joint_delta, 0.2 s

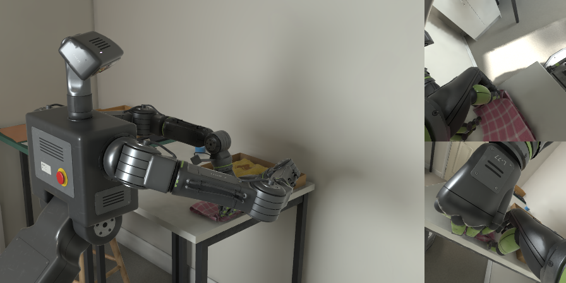R joints 67 43 -75 75 128 -66 -73, 499 -135 22, -8 31 -95, 0 95 31, 28, tips 15 25 125, 21 68 125, 4 68 126, -13 70 122, -28 71 109. L joints 84 -4 -92 77 87 -68 -9, 409 -147 27, 0 31 -95, -1 95 31, 0, tips 12 -43 125, 17 -50 125, 3 -48 126, -12 -47 121, -27 -49 109. Torso joints 300. Base. Camera -680 -1190 753, 67 67 -31, 71 -70 2

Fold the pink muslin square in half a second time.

R507505487503510505495489t500506500i500495500m500494500r500495500l501495500 Lt506475490i502514494m501507496r500500500l500500500
